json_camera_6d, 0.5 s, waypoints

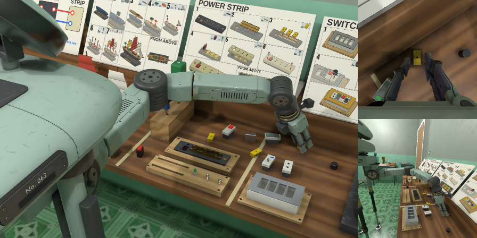R 390 74 1275, 43 61 67, 46 48 -74, 34. Base. Camera 795, -1 -84 -55
{"arm": {"position": [0.390, 0.074, 1.275], "rotation": [0.774, -0.629, 0.072, 0.463, 0.484, -0.742], "gripper": 0.034}, "base": [0.000, 0.000, 0.000]}

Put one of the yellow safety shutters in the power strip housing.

{"arm": {"position": [0.389, 0.074, 1.275], "rotation": [0.774, -0.630, 0.071, 0.463, 0.484, -0.742], "gripper": 0.000}, "base": [0.000, 0.000, 0.000]}
